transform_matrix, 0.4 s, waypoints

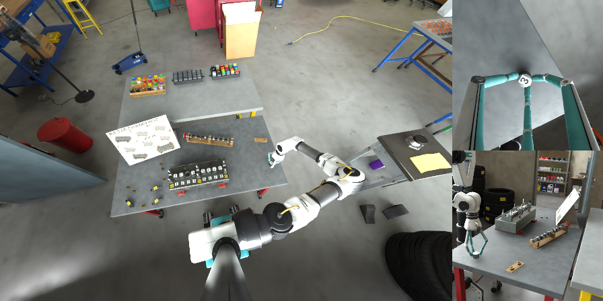R 403 -477 29, 1 -1 -100, -93 -38 0, 29, tips 0 -30 199, 14 8 200, -14 8 200. Base. Camera 43 -27 1136, 45 -10 -89, -23 -97 -1
matrix: 0.380 -0.925 0.005 0.403 -0.925 -0.380 -0.006 -0.477 0.007 -0.003 -1.000 0.029; gripper: 0.029; thumb: 0.000 -0.030 0.199; index: 0.014 0.008 0.200; middle: -0.014 0.008 0.200
base: 0.000 0.000 0.000

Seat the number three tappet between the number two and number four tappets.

matrix: 0.371 -0.929 0.003 0.404 -0.929 -0.371 -0.006 -0.453 0.007 -0.001 -1.000 0.063; gripper: 0.010; thumb: 0.000 -0.011 0.194; index: -0.008 -0.005 0.190; middle: 0.009 -0.004 0.190
